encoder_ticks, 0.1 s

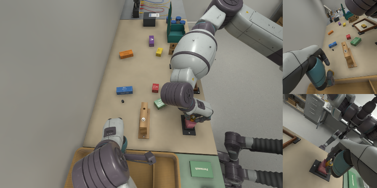R joints 146 20 -104 106 -42 94 65, 535 32 97, 1 -1 -100, -97 -25 -1, 16, tips 21 39 153, 34 75 154, 9 74 153. L joints 114 53 -53 96 94 -81 -16, 793 251 176, 0 0 -100, -56 83 0, 12, tips 24 -35 133, 26 -80 135, 9 -55 93. Torso joints 254. Base. Camera 655 352 696, 21 -52 -83, -94 -33 -4
3709,2274,861,3249,1575,3116,2787,16,21,39,153,34,75,154,9,74,153,3340,2652,1443,3135,3117,1131,1865,12,24,-35,133,26,-80,135,9,-55,93,254,0,0,2048

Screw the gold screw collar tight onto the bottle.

3721,2344,830,3278,1617,2950,2990,0,23,63,145,32,65,151,9,66,150,3340,2651,1442,3134,3117,1130,1865,11,24,-36,133,27,-80,135,9,-55,93,254,0,0,2048
